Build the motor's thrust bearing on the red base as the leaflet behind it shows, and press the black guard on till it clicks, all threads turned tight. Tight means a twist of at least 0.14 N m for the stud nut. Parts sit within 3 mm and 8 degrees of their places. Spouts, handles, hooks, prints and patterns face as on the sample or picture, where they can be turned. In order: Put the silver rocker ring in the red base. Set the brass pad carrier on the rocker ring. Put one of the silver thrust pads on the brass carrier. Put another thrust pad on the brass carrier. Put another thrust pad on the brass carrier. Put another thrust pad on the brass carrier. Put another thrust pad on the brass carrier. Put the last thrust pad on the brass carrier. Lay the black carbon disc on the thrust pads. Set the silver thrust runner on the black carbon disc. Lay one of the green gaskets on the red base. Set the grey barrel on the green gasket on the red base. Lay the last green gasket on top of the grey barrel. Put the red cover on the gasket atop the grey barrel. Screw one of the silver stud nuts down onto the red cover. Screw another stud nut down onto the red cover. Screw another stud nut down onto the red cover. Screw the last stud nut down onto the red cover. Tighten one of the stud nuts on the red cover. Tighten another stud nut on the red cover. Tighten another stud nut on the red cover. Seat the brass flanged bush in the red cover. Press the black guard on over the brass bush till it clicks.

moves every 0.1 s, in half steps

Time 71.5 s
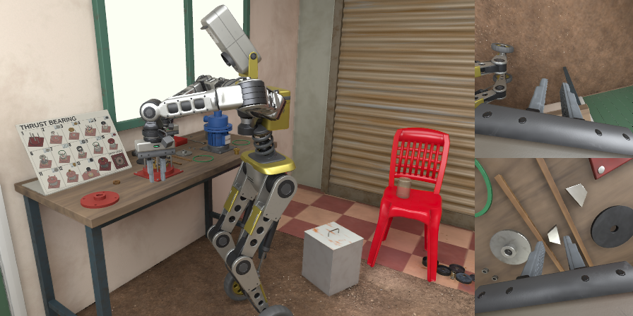C517 R411634711500600500421500438034e458554761 L439600520500600500409500459024e510534521

R501536499
R500528500
R500520500
R500512500
hold
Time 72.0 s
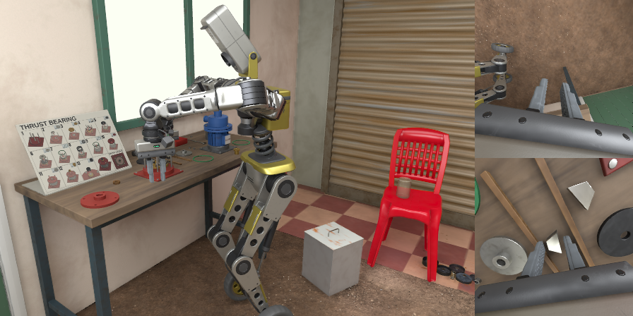C517 R412640711500600500421500439034e455555760 L439600520501600500409500459024e510534521

hold
hold
R501500501499500499475
hold
R500500500500500500500
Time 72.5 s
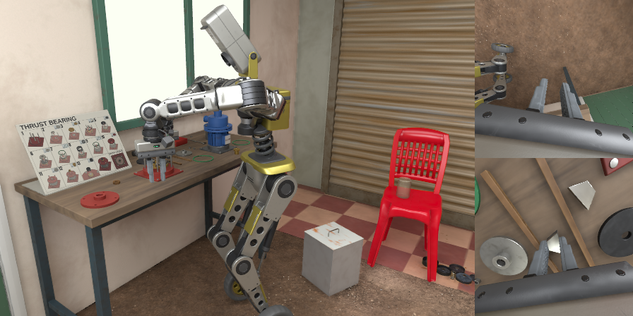C517 R412641711501600500421500439020e455555760 L439600520501600500409500459024e510534521

R500500500
hold
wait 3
R500468494
R499436487500498500500
R497418470501496499500
